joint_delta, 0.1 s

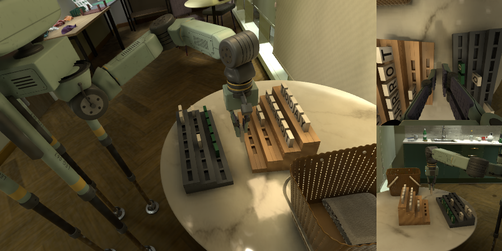R joints -39 104 85 104 75 91 27, 699 -118 900, 0 0 -100, -100 3 0, 11. Torso joints 618. Base. Camera 596 -577 1346, -9 75 -65, 98 -6 -19

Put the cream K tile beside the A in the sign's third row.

R513502504409504524586489 B500500500
